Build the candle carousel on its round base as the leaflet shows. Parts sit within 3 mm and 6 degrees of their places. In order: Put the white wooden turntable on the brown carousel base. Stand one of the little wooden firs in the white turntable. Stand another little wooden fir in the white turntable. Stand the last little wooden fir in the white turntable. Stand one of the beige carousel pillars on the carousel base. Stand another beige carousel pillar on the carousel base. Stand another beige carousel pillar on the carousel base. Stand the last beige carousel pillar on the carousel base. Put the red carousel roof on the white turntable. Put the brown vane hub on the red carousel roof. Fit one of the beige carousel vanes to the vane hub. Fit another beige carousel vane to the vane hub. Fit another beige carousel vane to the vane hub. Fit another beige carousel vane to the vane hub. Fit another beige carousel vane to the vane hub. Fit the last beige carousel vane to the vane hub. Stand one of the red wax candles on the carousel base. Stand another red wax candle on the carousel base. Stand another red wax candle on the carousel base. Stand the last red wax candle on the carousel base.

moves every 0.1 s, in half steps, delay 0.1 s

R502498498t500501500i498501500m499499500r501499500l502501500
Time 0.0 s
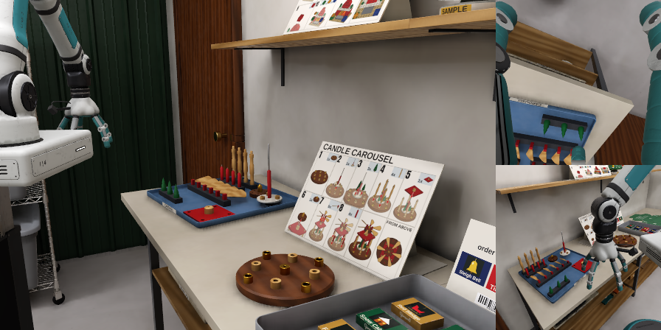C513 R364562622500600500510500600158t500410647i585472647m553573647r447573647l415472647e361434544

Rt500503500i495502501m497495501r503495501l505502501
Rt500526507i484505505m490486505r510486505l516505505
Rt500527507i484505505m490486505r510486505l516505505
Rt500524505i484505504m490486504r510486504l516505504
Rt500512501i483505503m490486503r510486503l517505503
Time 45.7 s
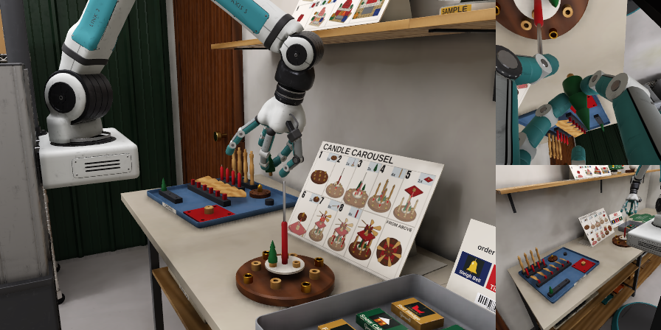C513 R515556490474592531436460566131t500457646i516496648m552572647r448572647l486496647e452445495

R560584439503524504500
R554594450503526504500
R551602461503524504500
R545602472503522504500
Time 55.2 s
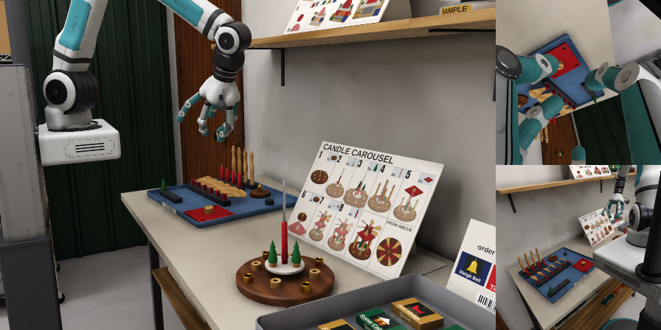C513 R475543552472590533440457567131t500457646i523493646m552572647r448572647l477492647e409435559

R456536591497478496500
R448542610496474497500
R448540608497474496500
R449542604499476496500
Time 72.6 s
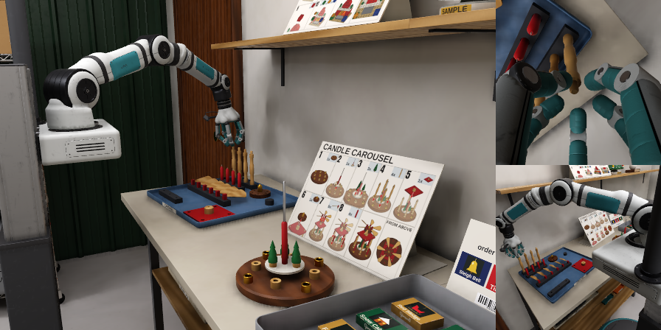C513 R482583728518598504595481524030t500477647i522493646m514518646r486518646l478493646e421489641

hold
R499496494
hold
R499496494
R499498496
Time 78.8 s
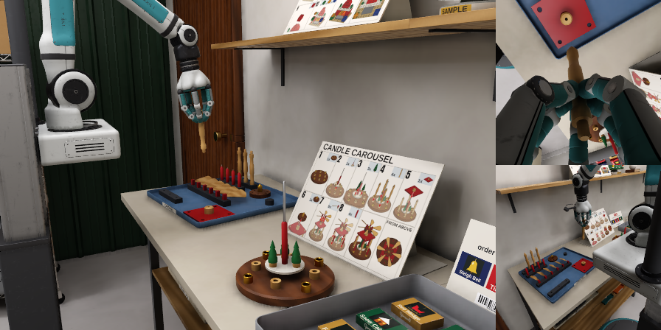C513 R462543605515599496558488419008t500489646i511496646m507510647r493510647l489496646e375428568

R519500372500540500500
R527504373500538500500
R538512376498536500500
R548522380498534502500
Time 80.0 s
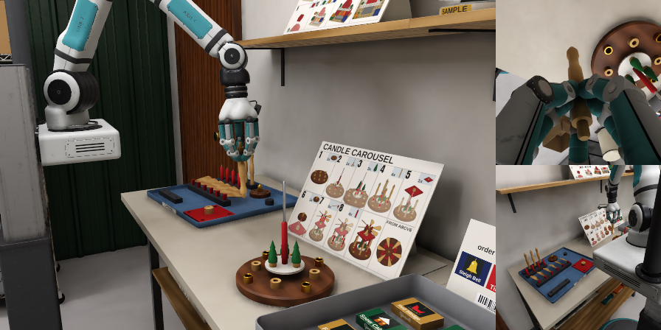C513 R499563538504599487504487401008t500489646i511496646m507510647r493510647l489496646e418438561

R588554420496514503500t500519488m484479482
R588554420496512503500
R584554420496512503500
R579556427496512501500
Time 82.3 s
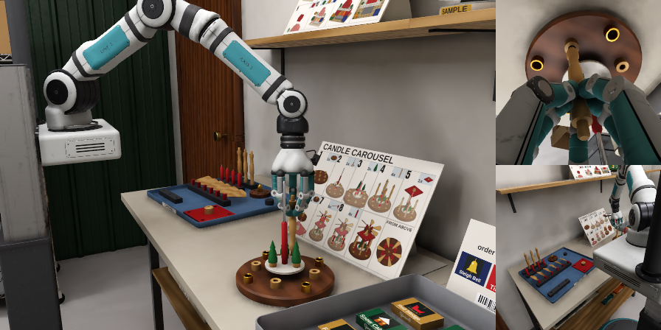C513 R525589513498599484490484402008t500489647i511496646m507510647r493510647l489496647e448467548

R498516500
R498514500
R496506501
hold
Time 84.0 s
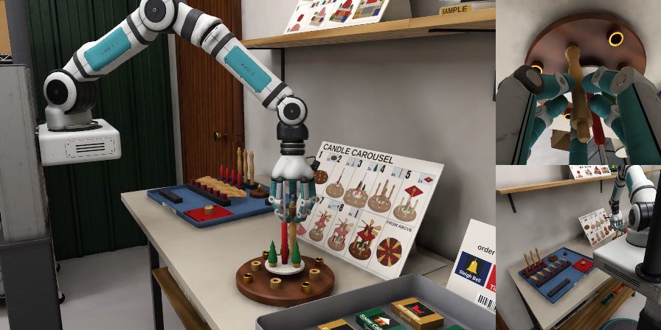C513 R525592513498599484490484402029t500478646i521493647m513518646r487518647l479493646e449469547

Rl499500500
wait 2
R498490500
R498460500
R496428503
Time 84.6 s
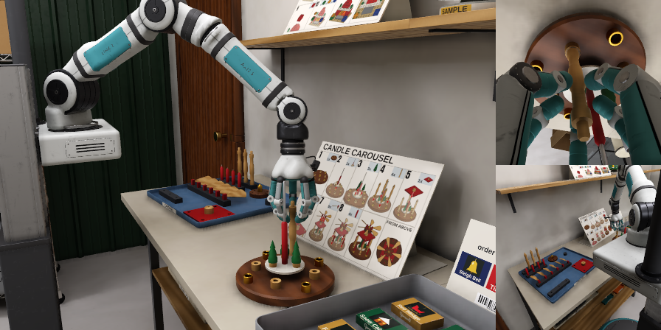C513 R525591513498599484490484402030t500477646i522493647m514519646r486519646l478493646e448467548

R494416513500498498500
R490424532501494496500
R483456567503488494500
R475490600505482489500
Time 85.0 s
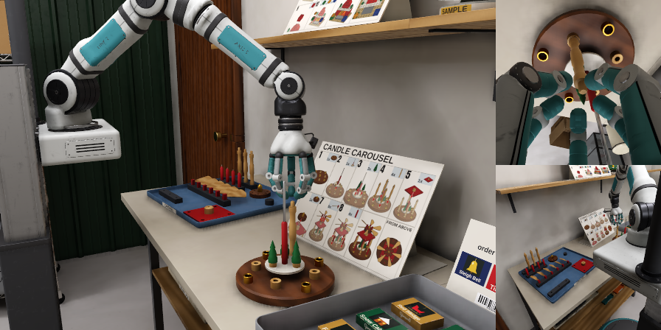C513 R524575518501599484493484401030t500477646i522493647m514519646r486519646l478493646e440456552

R471506617506478487500
R470508619506476487500
R469508617505476489500
R471506617505478489500
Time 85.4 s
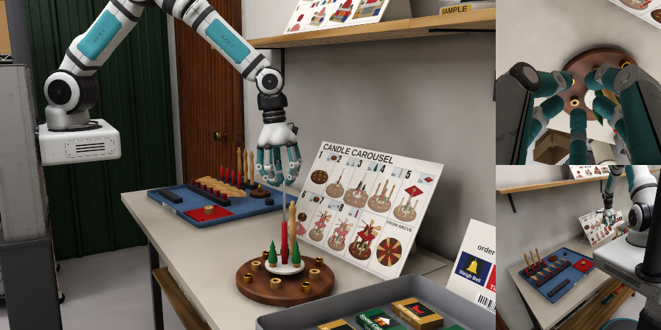C513 R519576544512599489508488401030t500477646i522493647m514519646r486519646l478493646e433448563

R473504617505476489500
R475502616503474490500
R475502616501474492500
R477500616501474492500
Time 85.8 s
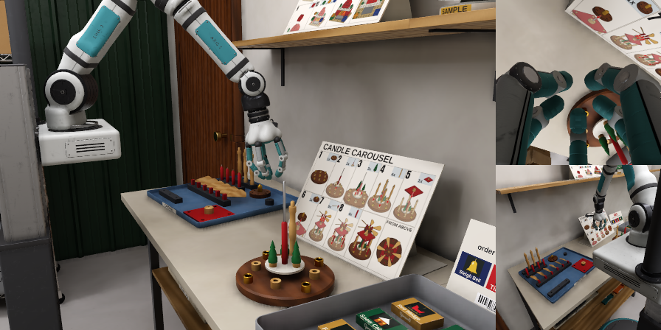C513 R514577570522597494526488404030t500477646i522493647m514519646r486519646l478493646e428444572

R477500616501474492500
R475500616501474492500
R477498616501474490500
R477498616499474490500
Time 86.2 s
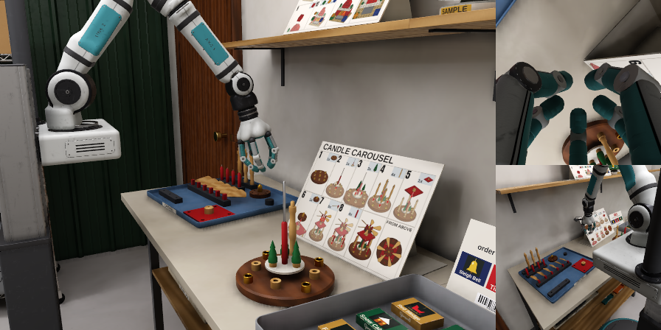C513 R509578596529596498543485411030t500477646i522493647m514519646r486519646l478493646e424442582

R477500616499474490500
R477502616499472490500
R477500616497472490500
R477498616496474488500
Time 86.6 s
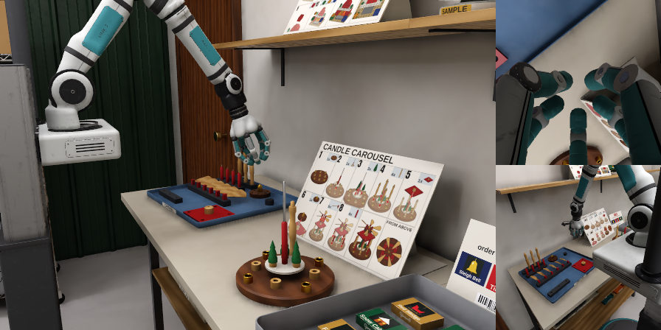C513 R505578622536593503559479422030t500477646i522493647m514519646r486519646l478493646e421443592

R477500616496476488500
R477500614497474490500
R477498614495474491500
R477498614493472491500
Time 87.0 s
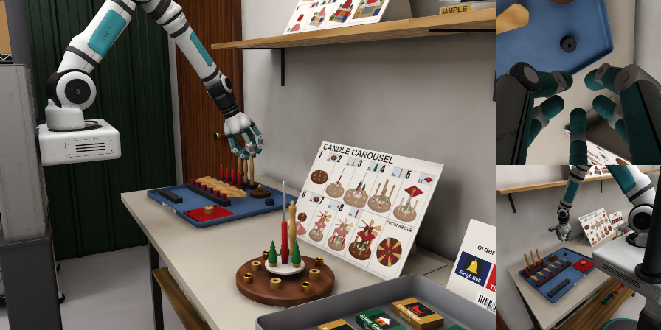C513 R500578649543590506571471436030t500477646i522493647m514519646r486519646l478493646e419447603

R479498616489468495500
R479496614486466500500
R479494616484462504500
R479492616481456509500
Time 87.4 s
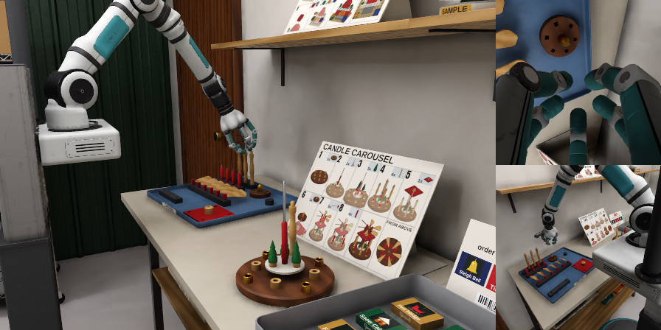C513 R496578675543590508583464458030t500477646i522493647m514519646r486519646l478493646e418453615

R481492614480452513500
R481492614480450517500
R482490607482452519500
R483490599484454518500
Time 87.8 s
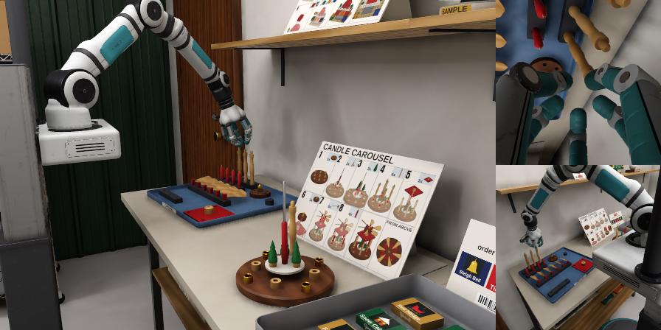C513 R491577701530595507595470496030t500477646i522493647m514519646r486519646l478493646e421466628

R485508581488460514500
R489536556493470509500
R494538529497484504500
R499516508500494502500
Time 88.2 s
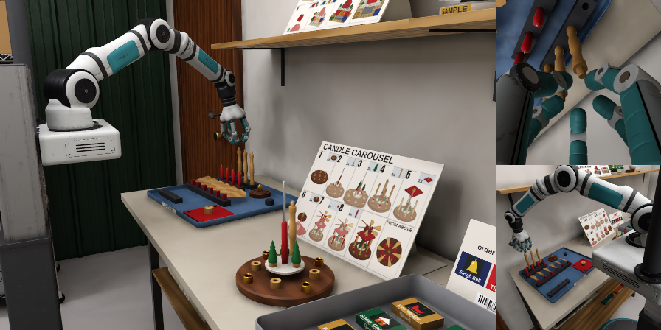C513 R488581717519598504595480523030t500477646i522493647m514519646r486519646l478493646e423481636

hold
hold
R499498496
hold
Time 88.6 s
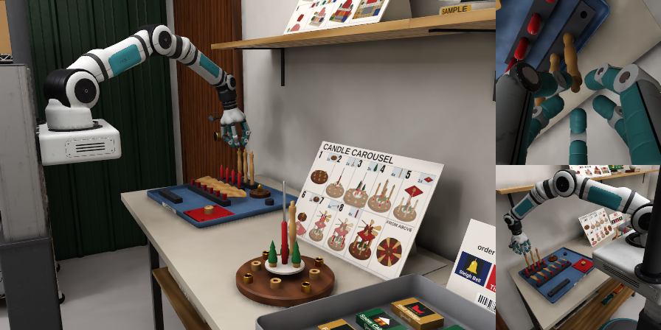C513 R488582717519598505595481524030t500477646i522493647m514519646r486519646l478493646e423481636

hold
R501498494
hold
hold
hold
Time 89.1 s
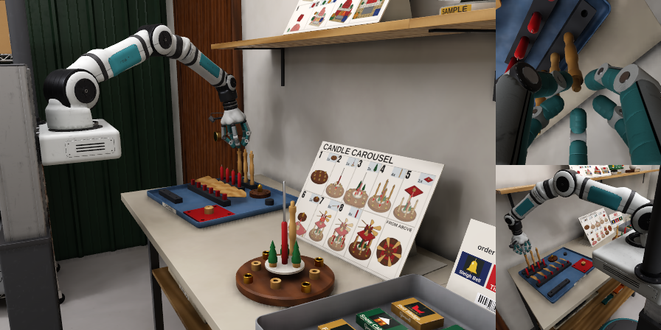C513 R489583717519598505595481524030t500477646i522493647m514519646r486519646l478493646e424481636

R497516496
R497536496
R497546496
R500542498500502500500
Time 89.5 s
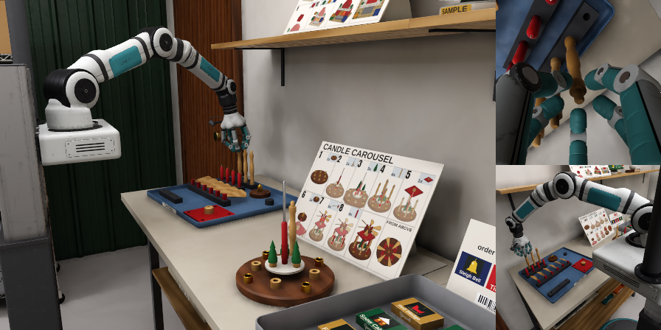C513 R489589717518598505595481524030t500477646i522493647m514519646r486519646l478493646e424485637

R499536496
R499526496
R497514496
hold
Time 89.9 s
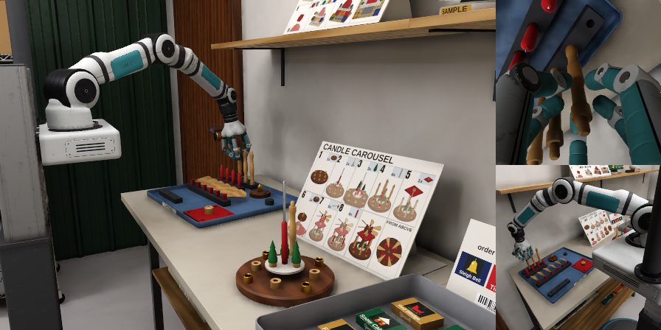C513 R489596717518598504595481523030t500477646i522493647m514519646r486519646l478493646e425488638

hold
R500496498
hold
Rt500501500i498500500m499499500r501499500l501500500
Rt500505500i495501500m497496500r503496500l504501500
hold
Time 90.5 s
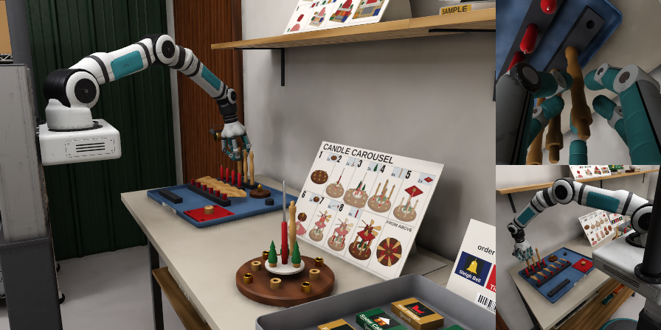C513 R489596717518598504595481523028t500479646i521493647m513518647r487518647l479493646e425489638

Rt500505500i495502500m497496500r503496500l504501500
Rt500505500i495502500m497496500r503496500l504501500
Rt500505500i495502500m497496500r503496500l504501500
Rt500505500i494502500m497496500r503496500l504502500
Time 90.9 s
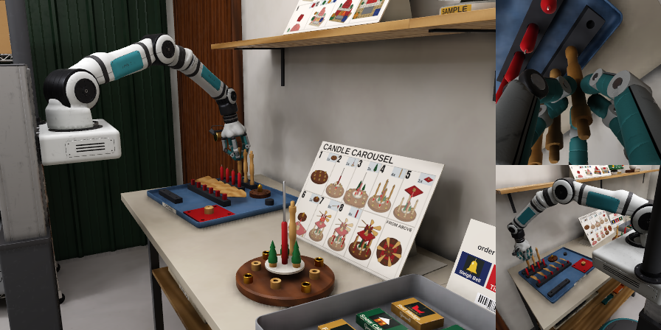C513 R489596717518598504595481523016t500485647i515495647m509513647r490513647l483494646e425489638

Rt500505500i494502499m497496500r503496500l504502500
Rt500500499i494502499m497495500l505502500
Rt500499499i499500499m500499499r500499499l505501500
Rt500503499i497501498m498497498r503497498l502500499
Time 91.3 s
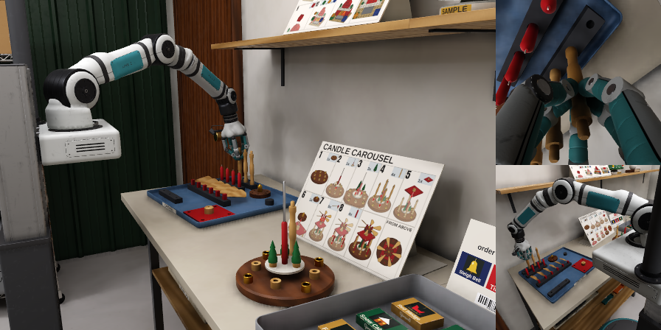C513 R489596717519598505595481523012t500486647i512496648m508511648r491512648l487496647e425488638

Rt500509496i488504493m493490493r508490493l509503494
Rt500514493i481506488m488484488r512483488l517506488
Rm489485489r511484489l516505490
R499494496i483505489l515505490
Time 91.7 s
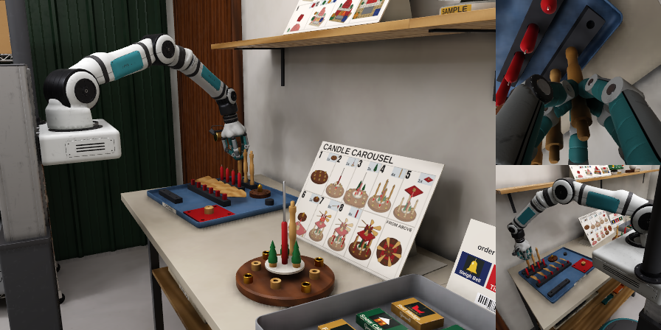C513 R488596717518598504595481523009t500489646i511497647m507510647r492511647l488496646e425489638

R499482496r511485489
R499470496
R498466498
R497468496
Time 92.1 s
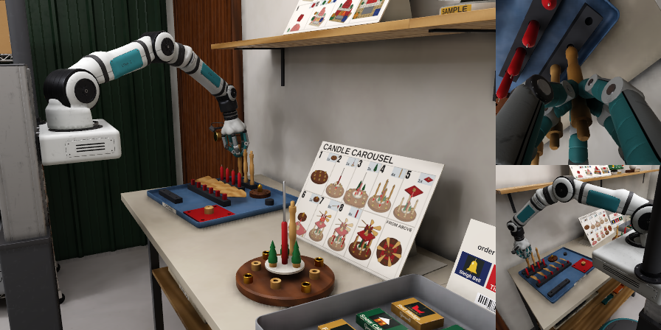C513 R489591717518598505595481523009t500489646i511497647m507510647r492511647l488496646e425486638

R498480498
R500492498
Rl514505491
hold
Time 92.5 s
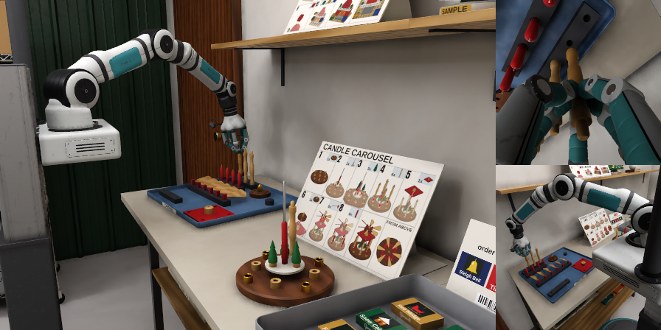C513 R489589717518598505595481523009t500489646i511497647m507510647r492511647l488496646e424485637

hold
hold
R497496496
hold
R497496496
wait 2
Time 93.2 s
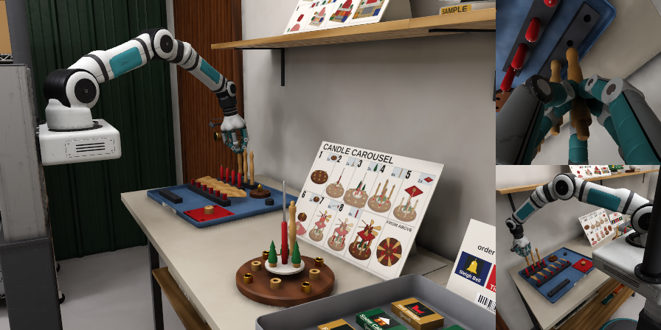C513 R488589717518598504595481523009t500489646i511497647m507510647r492511647l488496646e424484637

R483460480500500498500l513504492
R466424460501500496500
R450410442503500494500t500513492i482506489m489485489r512484488l514505491
R440422429503500492500
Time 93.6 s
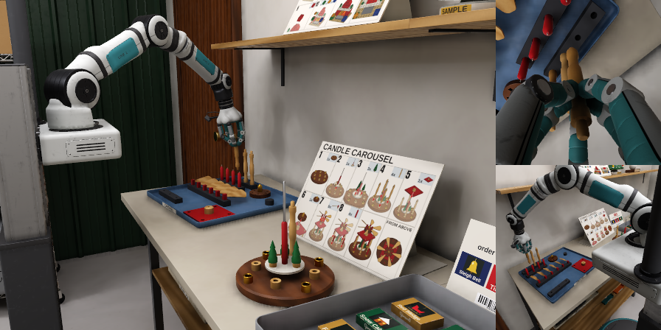C513 R482576710521598506595478523009t500489646i511497647m507510647r492511647l488496646e418467630

R438424426503500492500t500515491i480506487m487483487r513482486l516506490
R437426422501500492500t500516490i478507485m486482485r514480484l518506488
R440430415501504494500t500517489i477507484m486481484r515479483l519506487
R447434406503506494500
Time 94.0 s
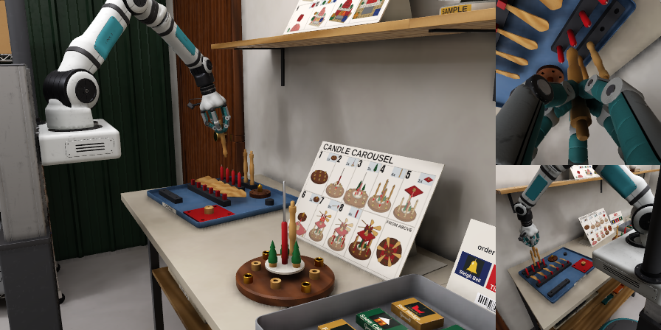C513 R469561693528596508593471522008t500489646i511497647m507510647r492510647l488496646e406446614

R458444397503512496500
R469456387504518497500
R484472381506522499500
R497486375506526501500
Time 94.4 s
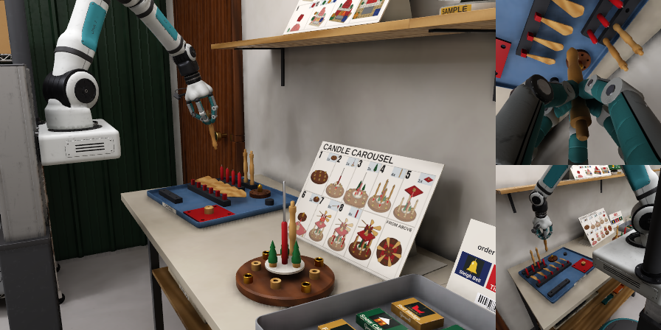C513 R462551669532594509594467509008t500489646i511497647m507510647r492510647l488496646e395434594

R510500376506530503500
R518510377507534505500
R522514378507534505500
R524516380507534505500
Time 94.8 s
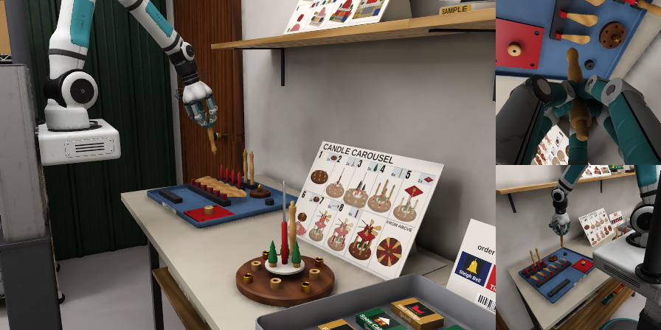C513 R465553642531595507594471485008t500489646i511497647m507510647r492510647l488496646e390430581

R526516379506534503500
R526516379506534503500i478506484l518507488
R526516377506534503500
R526516377506534503500
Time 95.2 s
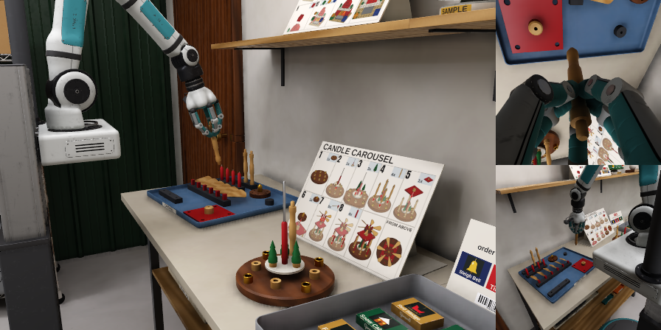C513 R471557616529596505588475459008t500489646i510497647m507510647r492510647l488496646e387429575

R526516377504534503500
R526518379504534503500
R526518379504534503500
R526518377504534501500
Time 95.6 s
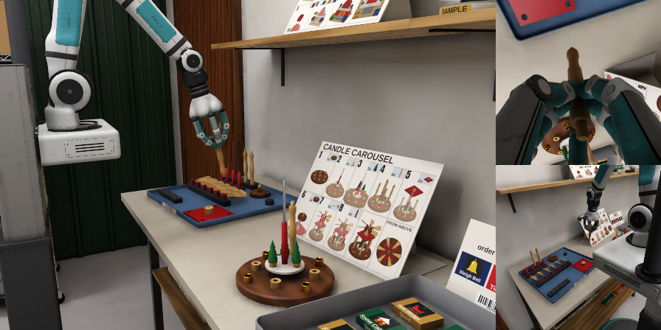C513 R476561590527596502575480437008t500489646i510497647m507510647r492510647l488496646e389429572

R528518377504536501500
R528518379504536503500
R530518379505536505500
R532520379505538505500
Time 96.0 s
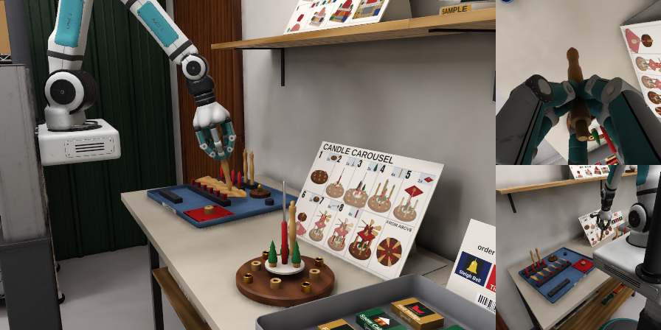C513 R482565563525597500556486418008t500489646i510497647m507510647r492510647l488496646e397430568

R534522380503542508500t499518489i478506485
R537522384501544510500
R539524386498546512500
R543526385496548513500
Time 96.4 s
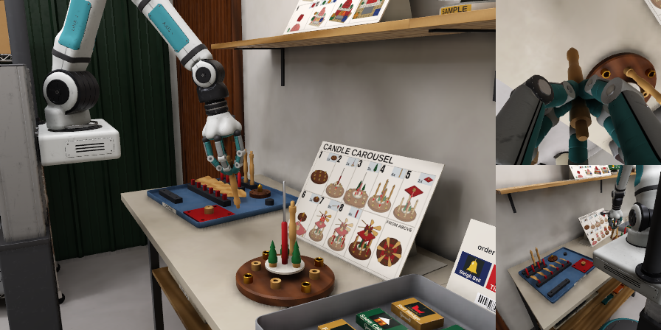C513 R489570538517599495527491404008t500489646i510497647m507510647r492510647l488496646e411435560

R545526385496552513500
R545528387494554515500
R546530391492552515500
R545534397489548512500t499518488m486481485l517506489
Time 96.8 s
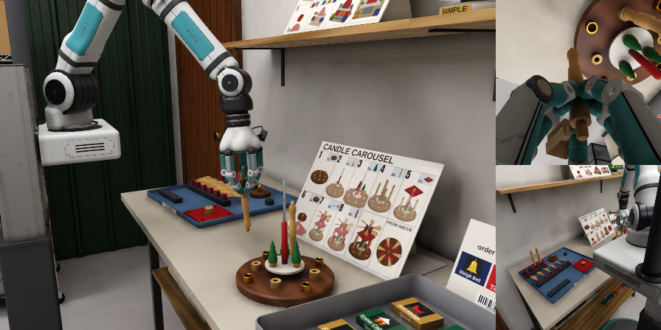C513 R499577513502599488489489401008t500489646i510497647m507510647r492510647l488496646e427446549

R531544427491534507500
R516554466494518503500
R505538489496506501500
hold
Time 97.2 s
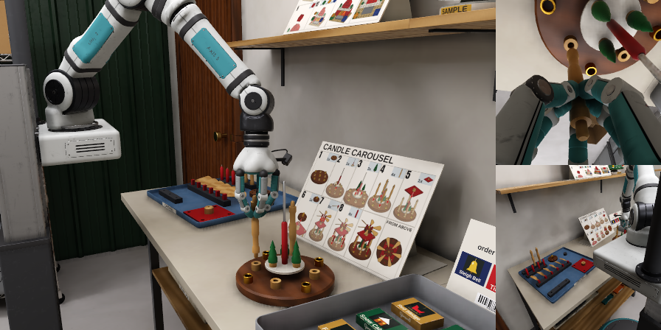C513 R503587502496599485473484405008t500489646i510497647m507510647r492510647l488496646e436456543

R498498502
hold
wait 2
R498498502
R497500504
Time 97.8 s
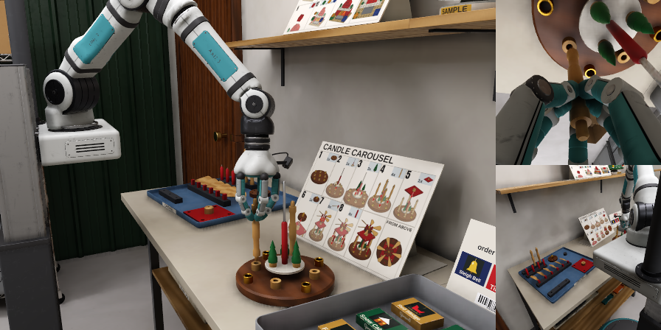C513 R503587502496599484473484405008t500489646i510497647m507510647r492510647l488496646e437456543

Rt499518488r515479482
Rt499518488l516507490
Rt499518488
Rt499519488
Rt499519487i478505485
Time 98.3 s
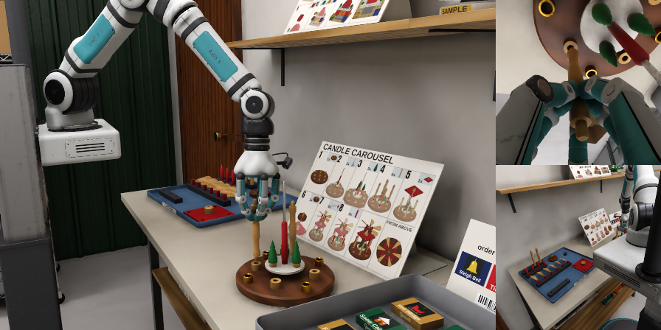C513 R503587503496599484474484405008t500489646i510497647m507510647r492510647l488496646e437456543

R498498502t499519487r516479482
R498502502502500502500t499519487
R496504501t499519487
R496506501t499519488l516506490
R498510500t499519488
